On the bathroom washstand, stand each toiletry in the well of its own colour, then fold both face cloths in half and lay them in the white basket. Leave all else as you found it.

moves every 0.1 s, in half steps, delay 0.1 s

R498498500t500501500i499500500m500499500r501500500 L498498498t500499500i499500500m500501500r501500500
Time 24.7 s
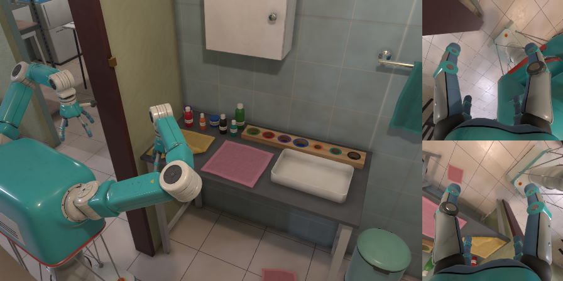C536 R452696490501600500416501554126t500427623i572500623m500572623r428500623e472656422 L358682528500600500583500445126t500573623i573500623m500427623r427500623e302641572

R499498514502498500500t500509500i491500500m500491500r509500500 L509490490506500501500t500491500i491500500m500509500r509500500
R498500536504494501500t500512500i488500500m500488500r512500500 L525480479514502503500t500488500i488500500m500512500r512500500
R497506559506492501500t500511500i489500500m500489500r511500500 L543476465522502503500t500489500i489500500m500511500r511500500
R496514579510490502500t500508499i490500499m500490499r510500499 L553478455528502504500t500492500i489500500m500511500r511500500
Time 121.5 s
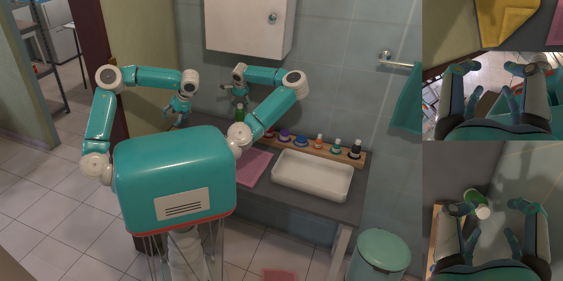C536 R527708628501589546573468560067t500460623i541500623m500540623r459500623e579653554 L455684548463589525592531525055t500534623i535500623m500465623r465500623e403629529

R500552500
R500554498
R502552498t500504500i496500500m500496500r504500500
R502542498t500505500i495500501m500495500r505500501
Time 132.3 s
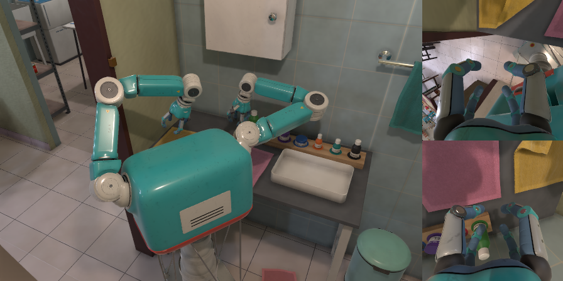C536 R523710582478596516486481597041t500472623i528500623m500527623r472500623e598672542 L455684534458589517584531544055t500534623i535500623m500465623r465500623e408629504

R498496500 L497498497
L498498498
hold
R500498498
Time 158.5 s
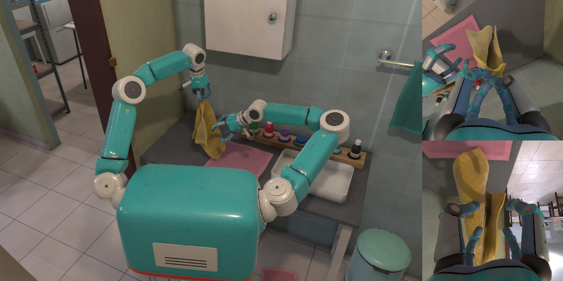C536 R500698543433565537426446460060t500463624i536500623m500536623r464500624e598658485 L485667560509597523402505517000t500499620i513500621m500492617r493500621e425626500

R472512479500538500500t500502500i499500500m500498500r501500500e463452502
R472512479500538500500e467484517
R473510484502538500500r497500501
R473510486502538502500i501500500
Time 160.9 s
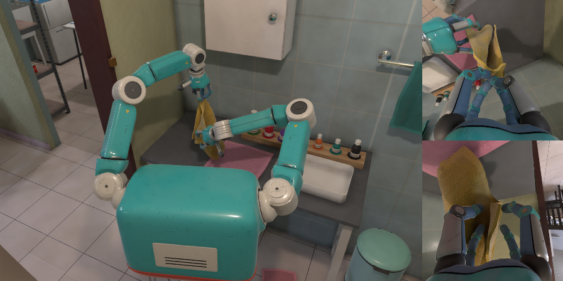C536 R483711548460564565416446502045t500471624i529500623m500529623r471500623e572655500 L485667560509597523402505517000t500499620i513500621m500492617r493500621e425626500

Rt500506500i495500500
Rt500506500m500494500r505500500
Rt500506500i495500500m500494500r505500500
Rt500506500i495500500m500494500r505500500
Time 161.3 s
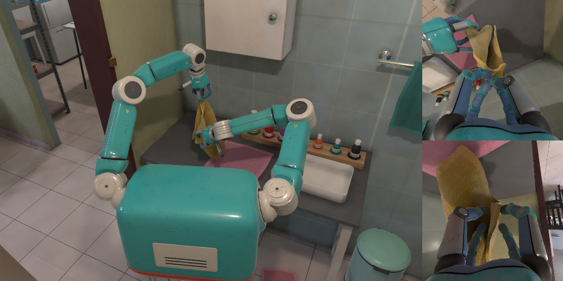C536 R483711548460564565416446502034t500477624i525500623m500524623r475500623e572655500 L485667560509597523402505517000t500499620i513500621m500492617r493500621e425626500

Rt500506500i495500500m500494500r505500500
Rt500506500i495500500m500494500r506500500
Rt500506500i495500500m500494500r506500500
Rt500506500i495500500m500494500r506500500
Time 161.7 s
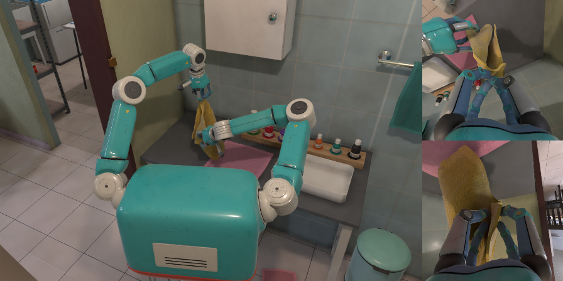C536 R483711548460564565416446502021t500484624i520500623m500518624r481500623e573655500 L485667560509597523402505517000t500499620i513500621m500492617r493500621e425626500

Rt500506500i495500500m500494500r506500500
Rt500506500i495500500m500494500r506500500
Rt500506500i495500500m500494500r506500500
Rt500506499i495500499m500493499r506500499
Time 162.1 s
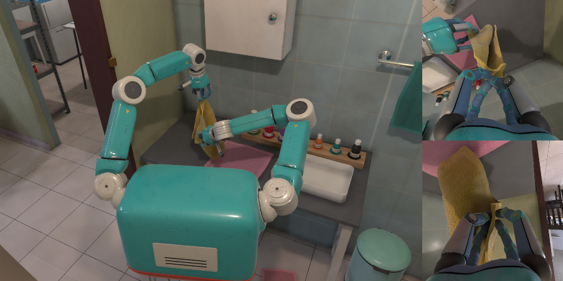C536 R483711548460564565416446502007t500491624i515500623m500512624r487500624e572655500 L485667560509597523402505517000t500499620i513500621m500492617r493500621e425626500

Rt500507499i494500500m500493499r507500499
Rt500507499i494500500m500491500r508500499
Rt500503498i493500499m500496498
Ri491500498r511500500
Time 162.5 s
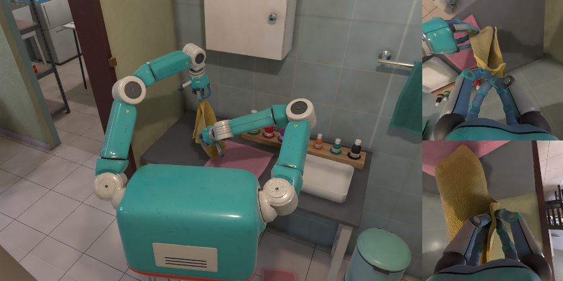C536 R483711548460564565416446502005t500492626i512500625m500510627r489500626e573655500 L485667560509597523402505517000t500499620i513500621m500492617r493500621e425626500

Rt500506497i494500498m500492496r512500499
Rt500515493i483500490m500478489r519500488
Rt500523486i472500480m500467479r530500475
Rt500528480i466500472m500461469r536500465
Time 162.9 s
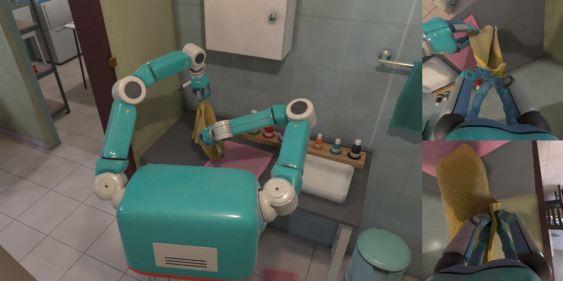C536 R483711548460564565416446502002t500494625i510500625m500509626r493500627e573655500 L485667560509597523402505517000t500499620i513500621m500492617r493500621e425626500

Rm500462470r534500469
hold
hold
hold
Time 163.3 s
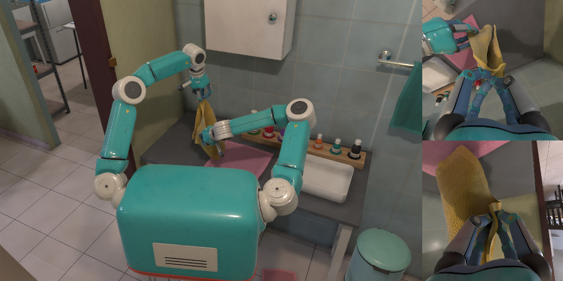C536 R483711548460564565416446502001t500494625i510500624m500509625r493500625e572655500 L485667560509597523402505517000t500499620i513500621m500492617r493500621e425626500

hold
hold
hold
hold
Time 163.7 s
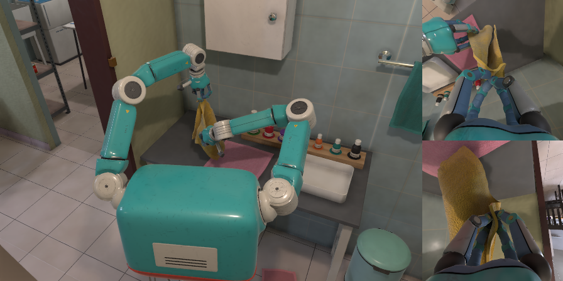C536 R483711548460564565416446502001t500494625i510500624m500509625r493500625e572655500 L485667560509597523402505517000t500499620i513500621m500492617r493500621e425626500

hold
hold
hold
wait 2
R509494488498498498500 L501496494498498500500
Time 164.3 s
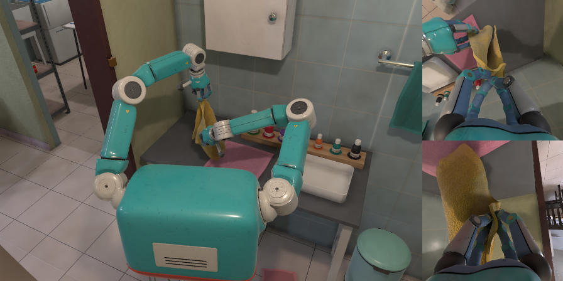C536 R483711548460564565416446502001t500494625i510500624m500509625r493500625e572655500 L485667560509597523402505517000t500499620i513500621m500492617r493500621e425626500

R520490476495494493500e517474481 L504496493
R531484470492490490500 L504496491496496499500
R535482465491488488500 L505496489496496501500
R541480464491486488500 L505498487496496501500
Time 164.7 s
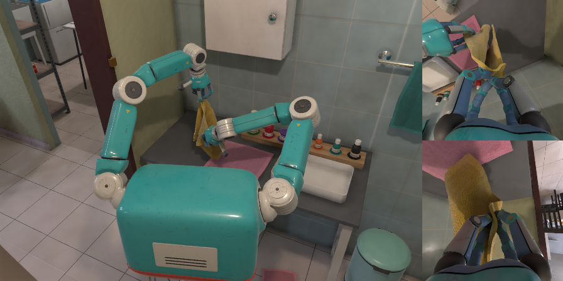C536 R487709544460568562414449500001t500494625i510500624m500509625r493500625e576651497 L485667559509597521401506515000t500499620i513500621m500492617r493500621e426626500

R545476463489484485500 L507498485494494501500
R550472462487482485500 L507496485494494499500
R552468463488482483500 L506496485494494499500
R555464467486482482500 L506496483494494501500
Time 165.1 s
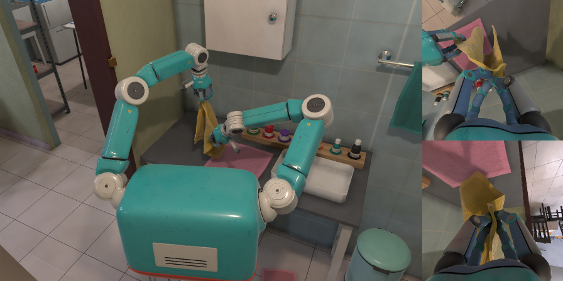C536 R497705536461576551409458493001t500494625i510500624m500509625r493500625e584645488 L487667556508598518401506511000t500499620i513500621m500492617r493500621e428626500

R554462469486480482500 L508496483494494501500
R555458476486478482500 L510496484494494501500
R558456480484478480500 L508498483492492500500
R558456487484478480500 L508502483492492500500
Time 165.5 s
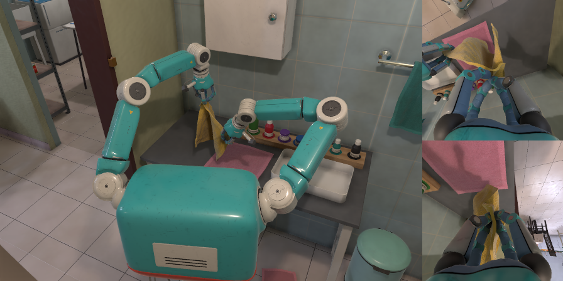C536 R510696529466587537406471483001t500494625i510500624m500509625r494500625e594643478 L488667552506599513400506505000t500499620i513500621m500492617r493500621e430627499

R558460491484478482500e513496480 L506508483494492501500
R554468496486480482500t500526481 L508518483494494501500
R551474503486480480500r532500471 L508526483492494498500
R547480511486480480500 L507532485492494498500
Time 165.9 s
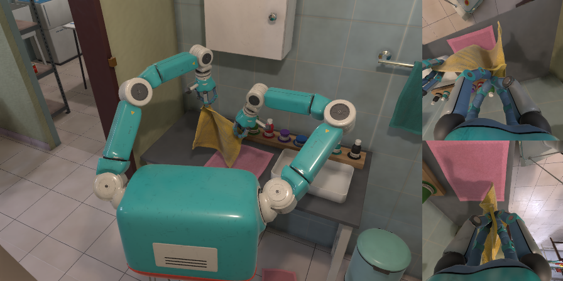C536 R521690528473593524406480472001t500494625i510500624m500509625r494500625e596642475 L490670549506599508400506500000t500498620i513500621m500492617r493500621e431627499

R544482516488480483500 L505532487494494501500
R537480519489482485500 L506530485494494501500
R532478522489484485500 L507526485494494501500
R524476522489486485500 L505520489496494501500
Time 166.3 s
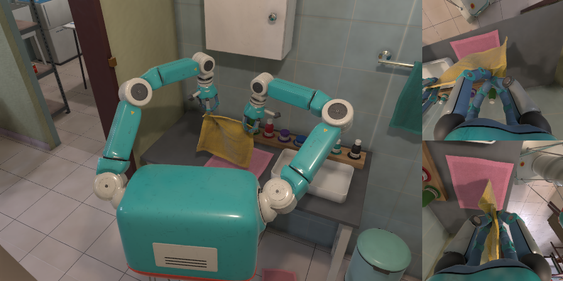C536 R531686531483598512409488461001t500494625i510500624m500509625r494500625e594643477 L491677546506600503400506495000t500498620i513500621m500492617r493500621e430628500

R519474523491488488500i468500474 L502514490496496501500
R514472520494490490500 L503506488496496499500
R509474516496490491500 L504502491
R504484509
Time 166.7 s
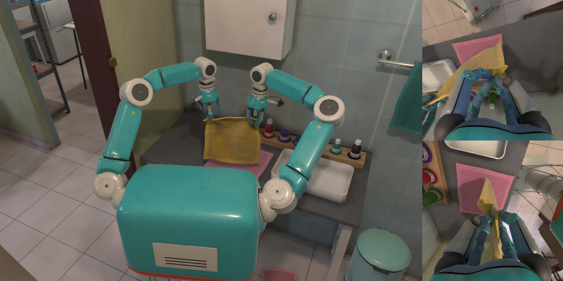C536 R536681536491600504412494453001t500494625i510500624m500509625r494500625e589642482 L492681544505600500401505491000t500498620i513500621m500492617r493500621e431628501

R502494502498498498500
hold
hold
hold
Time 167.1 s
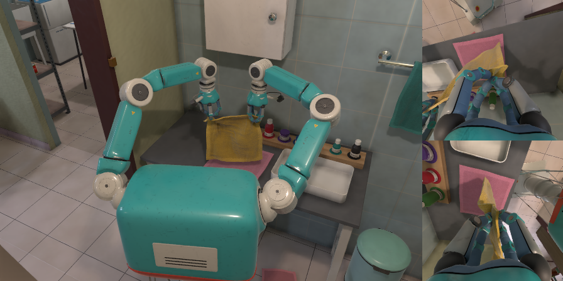C536 R536679537493600502413495450001t500494625i510500624m500509625r494500625e587642484 L493681544506600500401506491000t500498620i513500621m500491617r493500621e431628501

hold
B502500495
B507500484
B514499470
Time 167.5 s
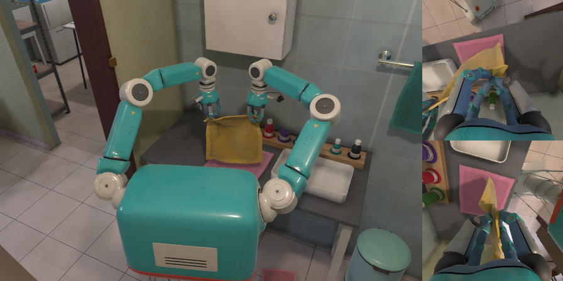C536 R536679537494600502413495451001t500494625i510500624m500509625r494500625e587642484 L493681544506600500401506491000t500498620i513500621m500491617r493500621e431628501

R505498497 L502498498 B520498457
B524497448
B528495443
B532493442
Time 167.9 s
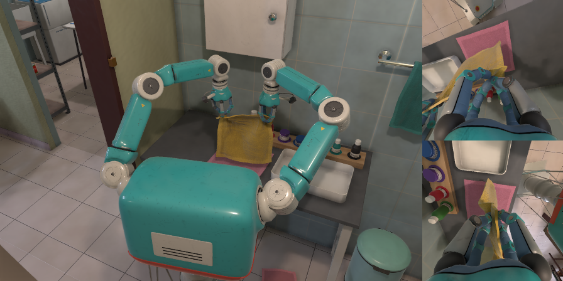C536 R551680536494600503407495463001t500494625i510500624m500509625r494500625e594642476 L508681549506600499400506504000t500498620i513500621m500492617r493500621e441628515

Lm500516490 B535491445
R502498502 B536489445
B535487446
Rr532500472 L500498498 B533485451
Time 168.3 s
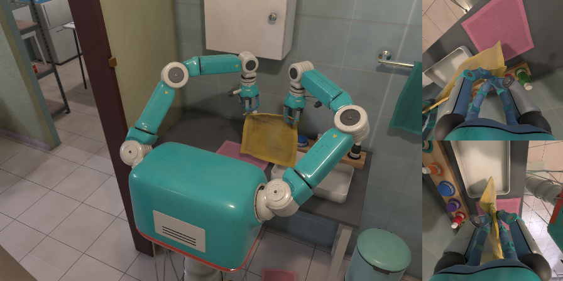C536 R575679531495600504401495485001t500494625i509500624m500509626r494500625e603642463 L537681553505600498404506527000t500499620i513500621m500492617r493500621e464628536

B530482458
B526480465
B522479475
L496496499500500500500 B518477487
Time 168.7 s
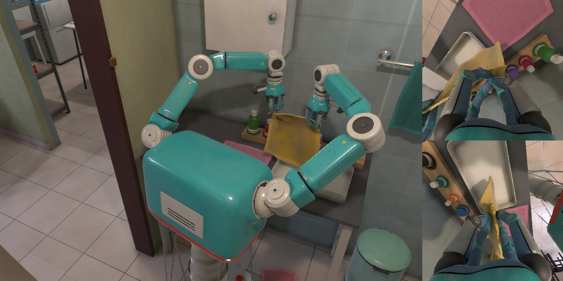C536 R595680524495600505400495505002t500494625i509500624m500509626r494500625e608642451 L561681553504600497411505545000t500499620i513500621m500492617r493500621e486628550

B513475499
hold
hold
hold
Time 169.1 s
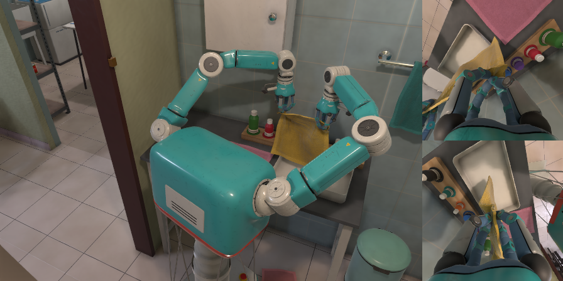C536 R600680524495600505400495508002t500494625i509500624m500509626r494500624e610642451 L568681554504600496413505549000t500499620i513500621m500492617r493500621e492628554

hold
hold
hold
hold
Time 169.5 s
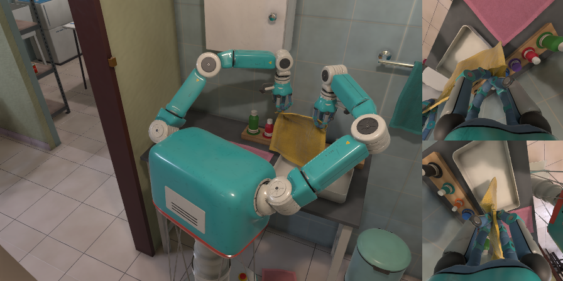C536 R599680524496600505400495508002t500494625i509500624m500509626r494500624e610642451 L567681554504600496413506548000t500499620i513500621m500492617r493500621e491628554

hold
R500498500
hold
B500500500
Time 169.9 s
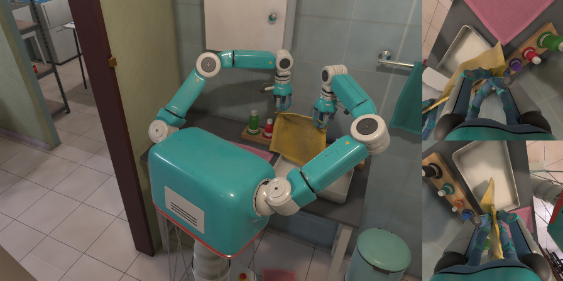C536 R599680524496600505400495508002t500494625i509500624m500509626r494500624e610642451 L567681554504600496413506548000t500499620i513500621m500492617r493500621e492628554

L498496498
hold
R497496503 L497496503
R500500510500498500500 L498502510500498500500
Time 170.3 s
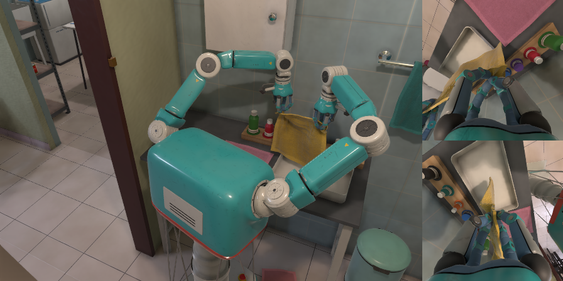C536 R599679521496600506401495509002t500494625i509500624m500509626r494500624e609642449 L567681552504600497413506549000t500499620i513500621m500492617r493500621e492628553

hold
R496494491 L495494493
R500496492500502500500 L501496494500502500500
R503498497
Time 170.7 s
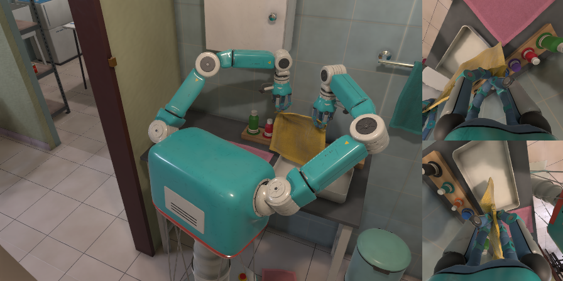C536 R599679524496600506400496507002t500494625i509500624m500509626r494500624e610642451 L566681554505600497412506548000t500499620i513500621m500492617r493500621e491628554

hold
hold
hold
hold
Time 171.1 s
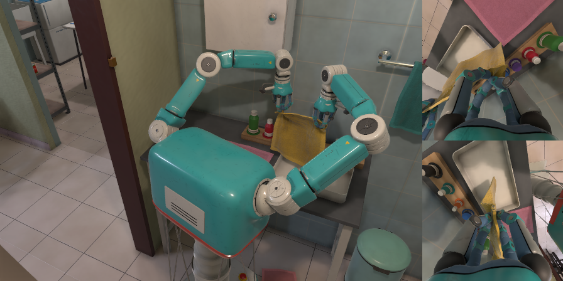C536 R599679524496600505400495508002t500494625i509500624m500509626r494500624e610642451 L567681554505600496413506548000t500499620i513500621m500492617r493500621e491628554

hold
hold
hold
hold
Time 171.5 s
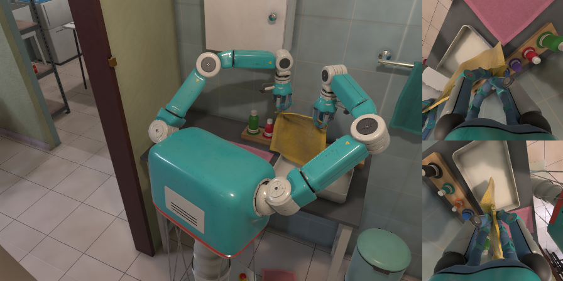C536 R599679524496600505400495508002t500494625i509500624m500509626r494500624e610642451 L567681554505600497413506548000t500499620i513500621m500492617r493500621e491628554

hold
hold
hold
hold
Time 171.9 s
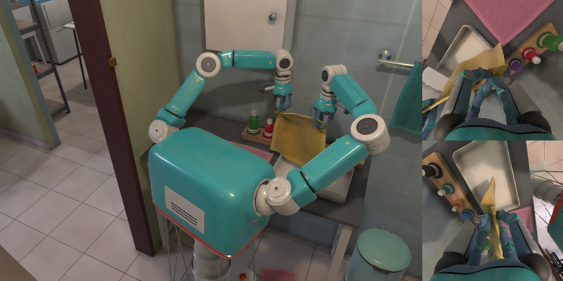C536 R599679524496600505400495508002t500494625i509500624m500509626r494500624e610642451 L567681554505600497413506548000t500499620i513500621m500492617r493500621e491628554

hold
hold
hold
hold
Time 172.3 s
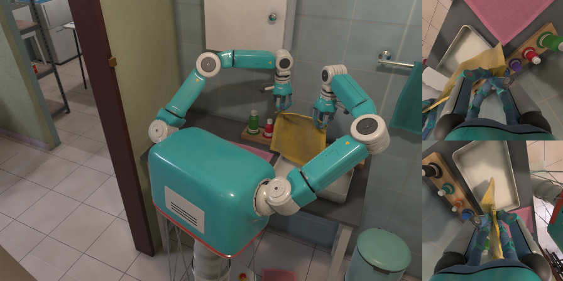C536 R599679524496600505400495508002t500494625i509500624m500509626r494500624e610642451 L567681554505600497413506548000t500499620i513500621m500492617r493500621e491628554

hold
hold
R504496491500498500500 L501498488494498499500
R509496486498496500500 L505498479490496500500
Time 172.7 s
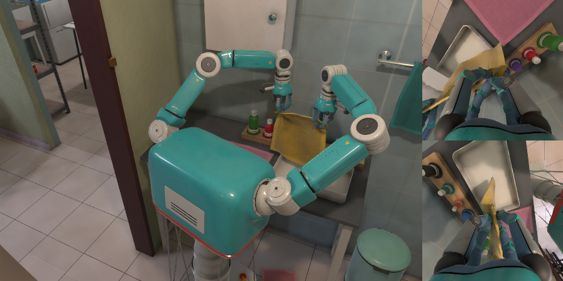C536 R599679524496600505400495508002t500494625i509500624m500509626r494500624e610642451 L567681554505600497413506548000t500499620i513500621m500492617r493500621e491628554

R512496482498494498500 L506496473488494499500
R515496481500494498500 L507496469486492499500
R518496473498490500500 L509496461480490497500
R524496468496488499500 L513498452474488496500
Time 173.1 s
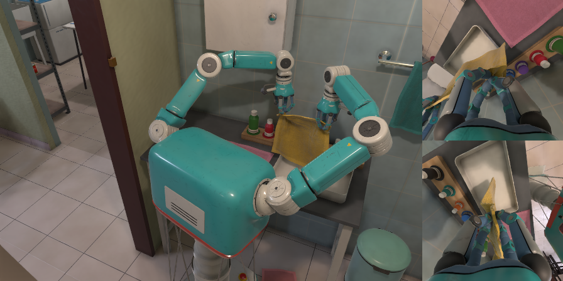C536 R602679520497600504400497504002t500494625i509500624m500509626r494500624e611642448 L568681549506599488411510544000t500499620i513500621m500492617r493500621e492629554

R526496465497486497500 L514498446473488494500
R526496465498486498500 L515498444473488494500
R524496467498486498500e504500472 L512496447475486494500
R523496470498488498500 L511498451477488495500
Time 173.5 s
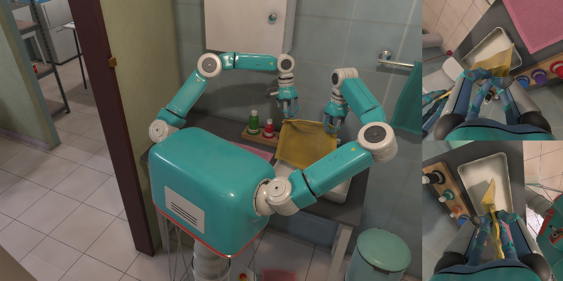C536 R608679514498600502400498494002t500494625i509500624m500509626r494500624e614644443 L572681537511595470408521532000t500498620i513500621m500492617r493500621e493631556

R518496475498490498500 L508498463481490494500
R513500478498492500500 L507502469485492494500e494494499
R508522481498492500500 L504520472491492494500e494488490
R506544483498494498500 L503542476497494493500
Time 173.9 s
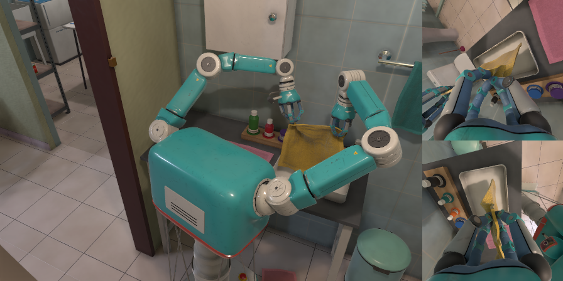C536 R612680508499600501401499486001t500494625i510500624m500509626r494500625e615645437 L574682528518588457406529520000t500498620i513500621m500491617r493500621e492630556

R505560495 L504558493505496495500
R508564510 L506564512509496496500
R513564525 L511564523511498496500
R515558532 L515560532511498496500
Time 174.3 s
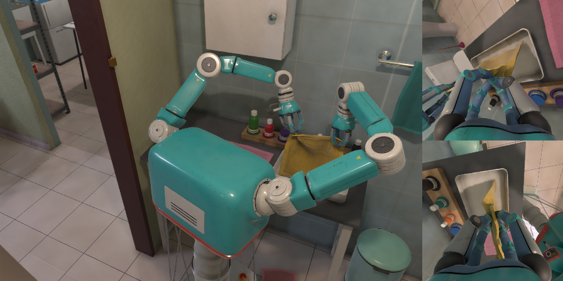C536 R614691507500600500401500484001t500494625i510500624m500509626r494500624e617649436 L575693527522589460407531518000t500498620i513500621m500491617r493500621e492631556

R518554537e505516534 L518556537509498496500
R520554539 L520552539509498496500
R519550541 L519548541509498496500
R521550542 L521546542509498496500
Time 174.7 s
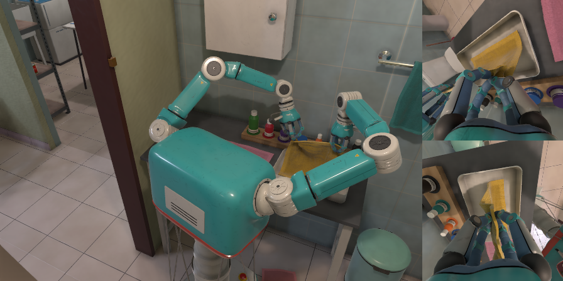C536 R618704516500600500401500484001t500494625i510500624m500509626r494500624e619654443 L579706535525591467407533519000t500498620i513500621m500491617r493500621e496636558

R523548542 L523548544509498498500
R521546542 L521548542509498498500
R516550530 L515550532
R507554516 L508552518502500500500
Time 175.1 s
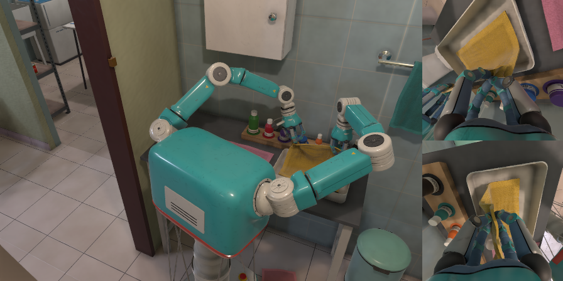C536 R623715525500600500401500484001t500494625i510500624m500509626r494500624e619660453 L584717544527592473408533520000t500498620i513500621m500492617r493500621e501643560

R494548490e506512493 L496548491499502506500
R481538467 L483540467492502508500
R474530451 L476532451488502509500
R475528449 L474530451488502509500
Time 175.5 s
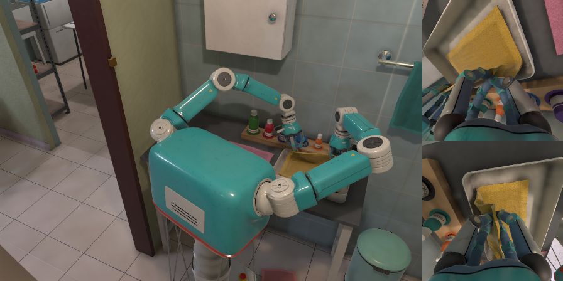C536 R623726524500600500401500484001t500494625i510500624m500509626r494500624e620663452 L584728543524592470407531520000t500498620i513500621m500491617r493500621e504649561

R479524458 L479526458490504508500
R483518467 L483518467492504506500
R488508481 L490508481
L495502493498500502500
